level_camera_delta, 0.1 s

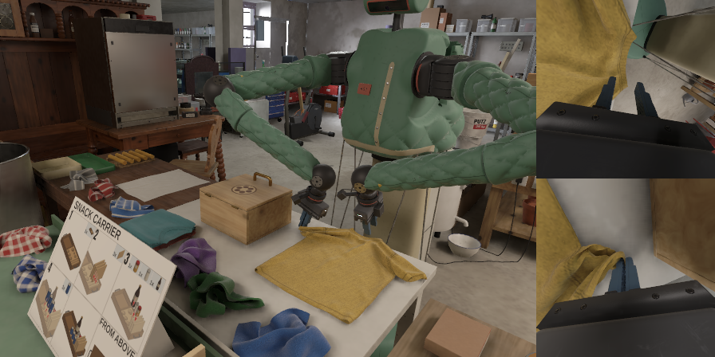R 138 595 1142, -23 95 21, -71 -31 64, 3. L 354 556 1063, 26 92 30, 60 -40 69, 34. Camera 616, 1 35 94, 100 -2 0

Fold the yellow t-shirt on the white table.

R500500500500500500499 L487473484494491503500
